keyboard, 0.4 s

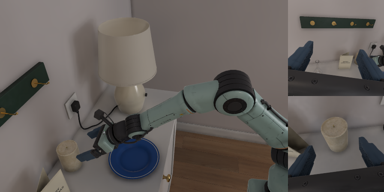R -223 630 537, -82 55 14, 16 0 99, 94. L -72 350 114, -85 7 52, 52 10 85, 94. Camera 751, -2 61 79, 100 3 0

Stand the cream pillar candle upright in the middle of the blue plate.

R> a1 f1
